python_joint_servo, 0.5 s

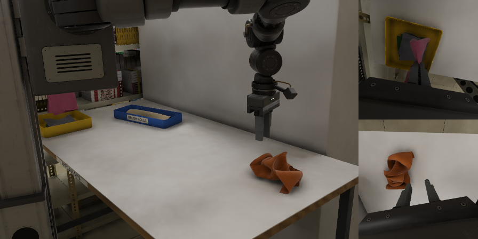R joints 94 10 -116 87 -64 5 44, 540 -106 172, 0 0 -100, -84 -55 0, 35. L joints 72 124 -106 84 -60 14 -111, -2 773 207, 0 0 -100, 31 -95 0, 3. Torso joints 858. Base. Camera 22 -938 514, 29 91 -29, 95 -32 -4
right.servo_j([1.636, 0.179, -2.030, 1.517, -1.125, 0.087, 0.765])
right.gripper.move(0.035)
left.servo_j([1.249, 2.171, -1.844, 1.459, -1.053, 0.238, -1.929])
left.gripper.move(0.003)
torso.move(0.858)
base.move(0.000, 0.000, 0.000)

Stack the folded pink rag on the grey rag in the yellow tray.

right.servo_j([1.636, 0.180, -2.030, 1.519, -1.125, 0.086, 0.765])
left.servo_j([1.212, 2.058, -1.931, 1.137, -1.001, 0.420, -2.080])
left.gripper.move(0.000)
